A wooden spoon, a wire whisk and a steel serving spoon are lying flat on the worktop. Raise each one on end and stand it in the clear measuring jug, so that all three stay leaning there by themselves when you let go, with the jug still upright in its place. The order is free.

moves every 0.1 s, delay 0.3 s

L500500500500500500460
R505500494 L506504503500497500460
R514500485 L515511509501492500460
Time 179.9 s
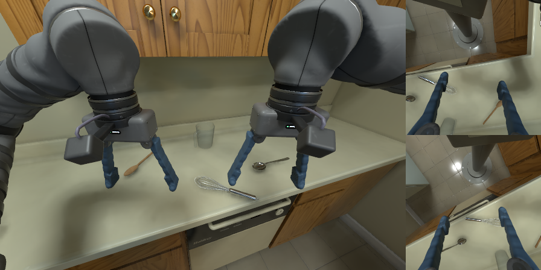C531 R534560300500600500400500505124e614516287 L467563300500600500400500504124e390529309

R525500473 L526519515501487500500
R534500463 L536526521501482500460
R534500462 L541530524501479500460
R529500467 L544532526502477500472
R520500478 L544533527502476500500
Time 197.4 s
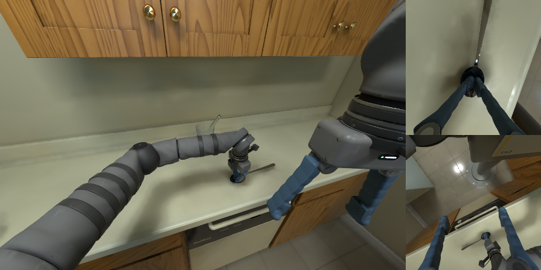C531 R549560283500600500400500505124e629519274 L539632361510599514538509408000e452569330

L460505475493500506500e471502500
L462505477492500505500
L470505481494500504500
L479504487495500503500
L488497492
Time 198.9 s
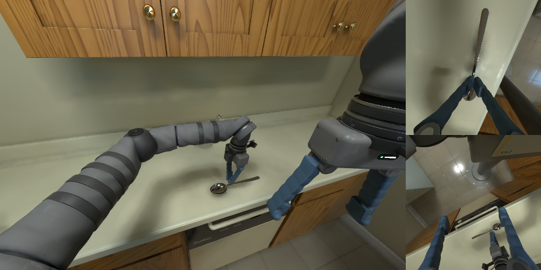C531 R549560283500600500400500505124e629519274 L533621354494600497538500407000e454557330

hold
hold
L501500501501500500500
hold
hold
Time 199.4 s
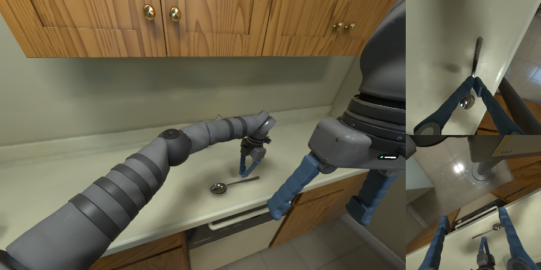C531 R549560283500600500400500505124e629519274 L546619359489599495538500407000e480553322

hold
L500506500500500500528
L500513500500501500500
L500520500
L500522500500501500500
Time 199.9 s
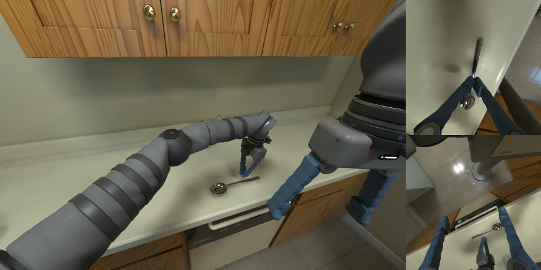C531 R549560283500600500400500505124e629519274 L547619359489599496538500407000e480553322

L500521500500501500500
L500519500
L499516499
L499513500
L499510500
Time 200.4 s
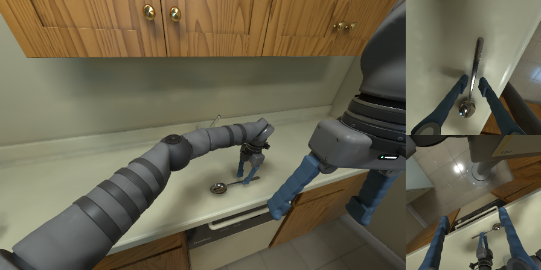C531 R549560283500600500400500505124e629519274 L546628359489599496536500407028e481559322

L500508500
L500505500
hold
hold
L500502500500500500490
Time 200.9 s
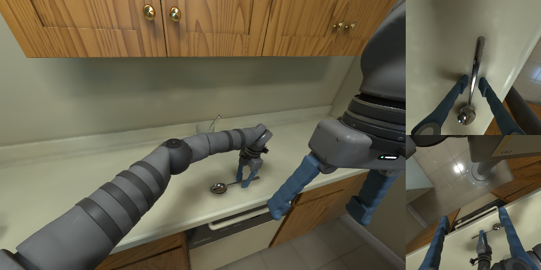C531 R549560283500600500400500505124e629519274 L546632359489599496536500407028e480561322

L500502500500500500490
L500502500500500500490
L500502500500500500476
hold
hold
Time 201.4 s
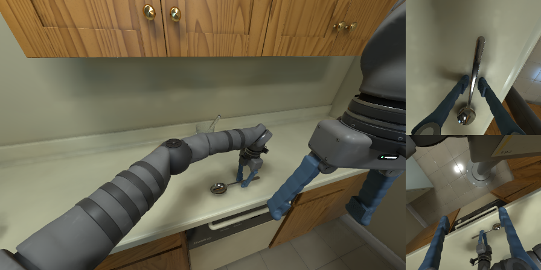C531 R549560283500600500400500505124e629519274 L546633359489599496536500407018e480561323

L500495500e499501501
L500484501
L498470505501500498500
L494457511503499495500
L488452520504497490500
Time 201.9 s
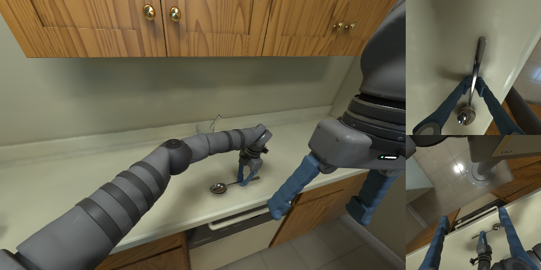C531 R549560283500600500400500505124e629519274 L546631359489599496536500407011e480561323

L481453529505496486500
L477457536507495482500
L474461539508494481500
L473462541509494480500
L474462542509494480500e444509506
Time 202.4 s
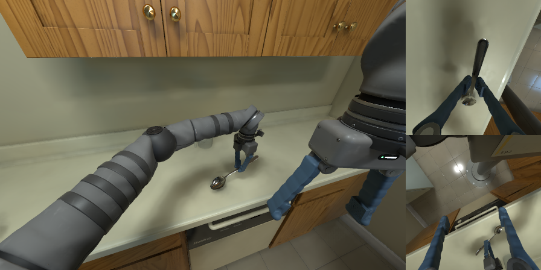C531 R549560283500600500400500505124e629519274 L541612368505600503540501408011e463553328

L474462543510494480500
L474461543511494481500
L474460544511493481500
L475459544511493481500
L476458545512493481500
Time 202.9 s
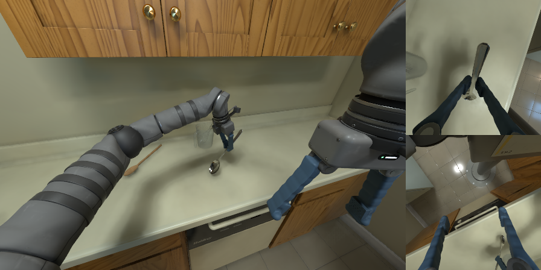C531 R549560283500600500400500505124e629519274 L529595387533592519549501413011e439556331

L476458546512493482500
L477457546513493482500
L477456547513493482500
L477456547514493483500
L477455547514493483500
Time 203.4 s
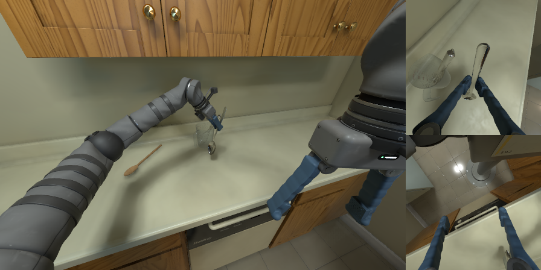C531 R549560283500600500400500505124e629519274 L518577406554575539558501418011e426559329

L480457547514493483500
L485462547515492483500
L494469548516492484500
L505478548516492484500
L512486544515493486500
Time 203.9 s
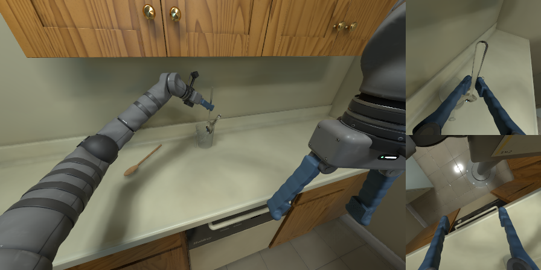C531 R549560283500600500400500505124e629519274 L509559425564553556565501424011e422562329

L515493536512494488500
L512497524509496492500
L507499513
Le508506500
hold
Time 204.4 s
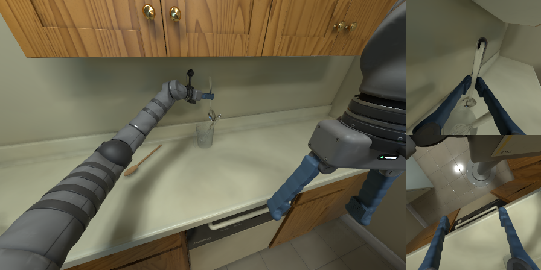C531 R549560283500600500400500505124e629519274 L512551445566524571573502431011e434568330

hold
hold
hold
L493502496497497501500
L487506493493495504500
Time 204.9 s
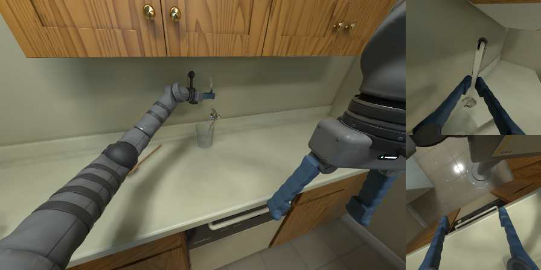C531 R549560283500600500400500505124e629519274 L513551446566522572573502432011e436569330

L486517494489494507500
L491528497487494510500
L500541502488496512500
L507548506489498513500
L510553507491499511500
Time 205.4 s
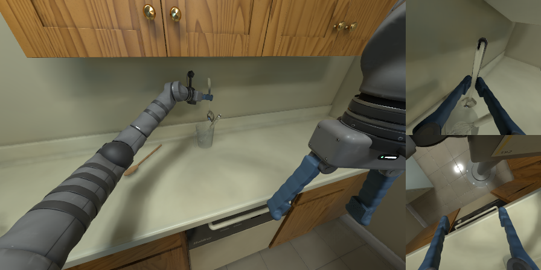C531 R549560283500600500400500505124e629519274 L509557444559534573577500437011e433567330

L510554507493500510500
L508550505495500508500
L507543504496500507500
L506535503496500506500
L504529503496499506500
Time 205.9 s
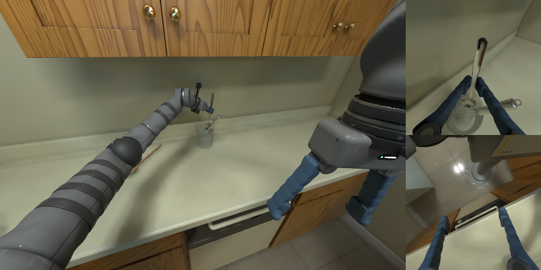C531 R549560283500600500400500505124e629519274 L512577447552551568578504438011e440565331

L504522503497500505500
L503517503497500504500
L502510502
hold
hold
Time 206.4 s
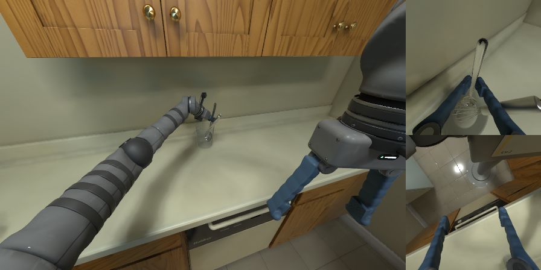C531 R549560283500600500400500505124e629519274 L514591448547559565578507437011e449565330

L500500500
hold
L500500500500500500521
L500500500
hold
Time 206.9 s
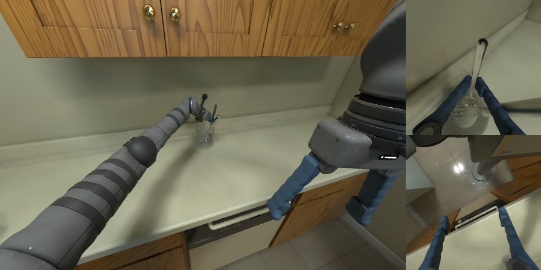C531 R549560283500600500400500505124e629519274 L515593449546561565578507437011e453564330

hold
hold
hold
hold
hold
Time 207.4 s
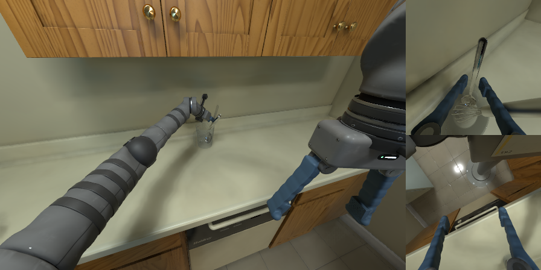C531 R549560283500600500400500505124e629519274 L515593449546561565578507437032e453564330

hold
L499499499500500500496
L494492491
L486483482
L477472471
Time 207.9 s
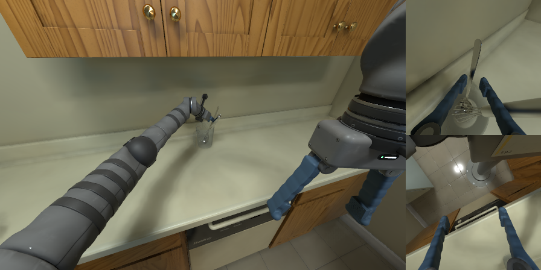C531 R549560283500600500400500505124e629519274 L515593449546561565578507437032e453564330

L472466462e437507497
L466466458498500501500
L460472458496499503500
L451486464493497506500
L445503471490495508500
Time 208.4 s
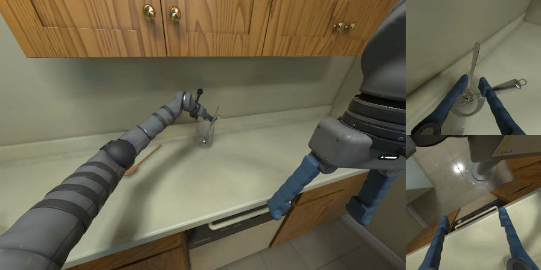C531 R549560283500600500400500505124e629519274 L505581436546561565578508438028e429568329

L441519479487493510500
L440528485484492512500
L440533488483491513500
L440534489483491512500
L439535489483491512500
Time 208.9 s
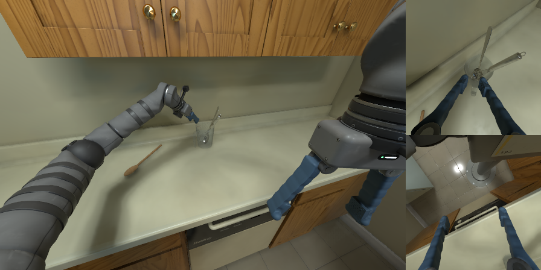C531 R549560283500600500400500505124e629519274 L482583424532574559582509443028e411563325

L440535489483491512500
L440534489483491512500
L441534489483491511500
L440534489483491511500
L441534489483491510500
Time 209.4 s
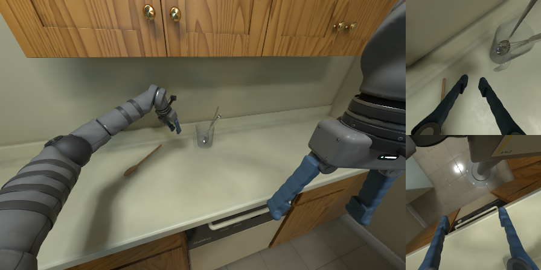C531 R549560283500600500400500505124e629519274 L458597419513589543587511452028e406559324

L441534489483491510500
L443532489483492510500
L452527490486493508500
L463521492489494506500
L478513495493497504500
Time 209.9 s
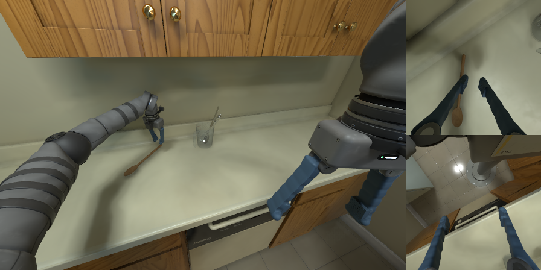C531 R549560283500600500400500505124e629519274 L430613414493598516591513461028e408557324

L490506498
hold
hold
hold
L500512501500500498500
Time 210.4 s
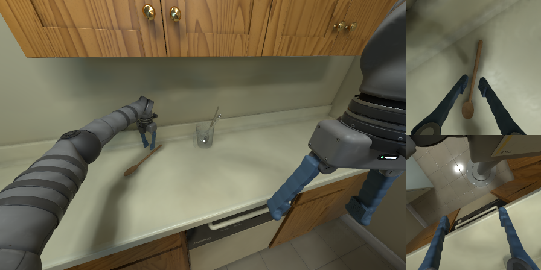C531 R549560283500600500400500505124e629519274 L420619412487599505592514464028e413557326

L499523501499500496500
L498532501498500495500
L499532501498500496500
L499527501499500497500
L500519501
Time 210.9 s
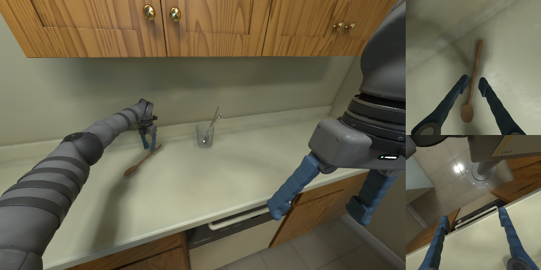C531 R549560283500600500400500505124e629519274 L419624412490599504593511464028e414559326

L499511501
hold
hold
hold
L500503500500500501472
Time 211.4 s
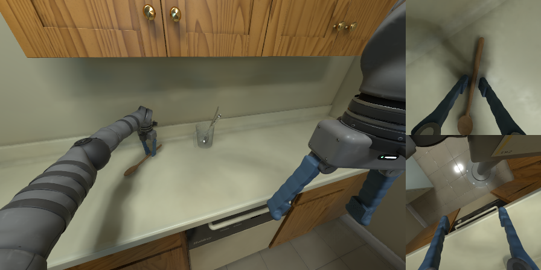C531 R549560283500600500400500505124e629519274 L419632412494600503593507464028e417564327

hold
hold
hold
hold
hold
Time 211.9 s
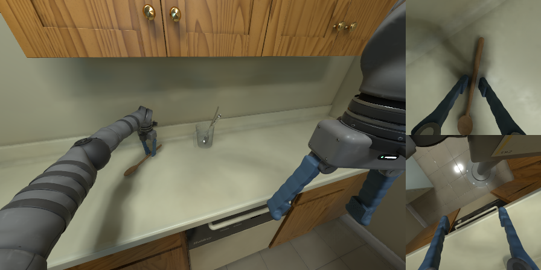C531 R549560283500600500400500505124e629519274 L419632412494600503593507464026e417564327

L499502500500500500500
hold
L499496500
L500485500
L503470501502501499500
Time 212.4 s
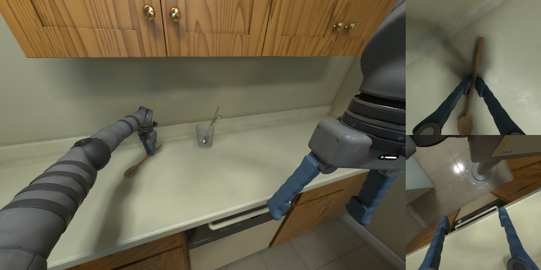C531 R549560283500600500400500505124e629519274 L419633412493600503593507464010e417564327

L509455503506503498500e478484494
L515451505510504495500
L522453507514506493500
L527457508516507491500
L529461508518508490500
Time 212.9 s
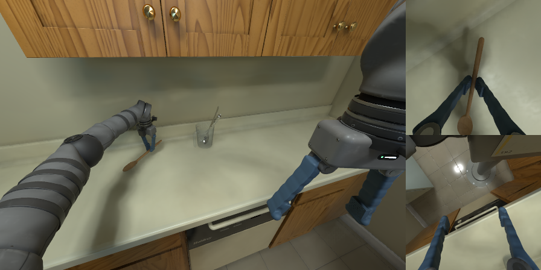C531 R549560283500600500400500505124e629519274 L422620413495599509592508462010e410559325

L530463508518508489500
L530463508518508489500
L531462509518508488500
L531462508518508488500
L533462508518508488500
